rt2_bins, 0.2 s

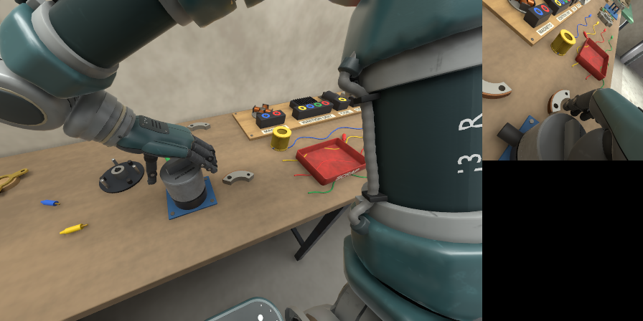R 388 8 93, 0 0 -100, 9 -100 0, 96, tips 15 -12 123, 21 106 124, 4 107 125, -12 107 121, -28 104 102. Base. Head -20 45. Camera 129 -29 352, 66 -24 -71, -34 -94 0

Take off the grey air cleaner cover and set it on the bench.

0 128 126 128 127 129 52 0 128 128 128 128 128 128 128 128 128 128 128 128 128 128 128 128 128 128 128 128
